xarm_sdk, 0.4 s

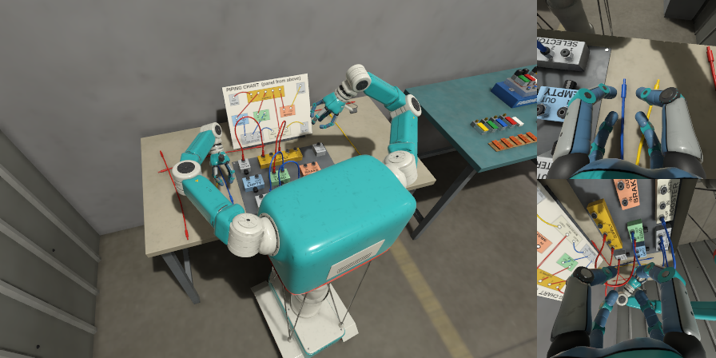R 379 -168 315, 22 48 -85, -39 84 38, 39, tips 0 -26 123, 27 0 123, 0 26 123, -26 0 123. L 436 215 79, -69 5 -72, -47 73 50, 39, tips 0 26 123, 26 0 123, 0 -26 123, -27 0 123. Base. Camera -328 397 1075, 55 -28 -79, -44 -90 1
right.set_servo_cartesian([378.6, -167.9, 314.7, 155.8, 21.6, -164.8])
right.set_gripper_position(262)
right.move_thumb(0.0, -26.1, 123.1)
right.move_index(26.6, 0.0, 123.0)
right.move_middle(0.0, 26.2, 123.3)
right.move_ring(-26.1, 0.0, 123.2)
left.set_servo_cartesian([436.2, 215.1, 78.8, 145.4, -28.5, -129.1])
left.set_gripper_position(264)
left.move_thumb(0.0, 26.1, 122.8)
left.move_index(26.4, 0.0, 123.3)
left.move_middle(0.0, -26.5, 123.2)
left.move_ring(-27.1, 0.0, 123.2)
base.move(0.0, 0.0, 0.0)

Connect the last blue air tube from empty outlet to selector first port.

right.set_servo_cartesian([378.6, -168.0, 314.4, 155.8, 21.6, -164.8])
right.set_gripper_position(265)
right.move_thumb(0.0, -26.6, 122.5)
right.move_index(26.9, 0.0, 123.1)
right.move_middle(0.0, 26.5, 123.4)
right.move_ring(-27.1, 0.0, 122.9)
left.set_servo_cartesian([405.2, 213.4, 38.8, 145.3, -28.5, -131.3])
left.set_gripper_position(69)
left.move_thumb(0.0, 16.2, 119.4)
left.move_index(13.7, 0.0, 118.3)
left.move_middle(0.0, -13.9, 118.2)
left.move_ring(-14.0, 0.0, 118.1)
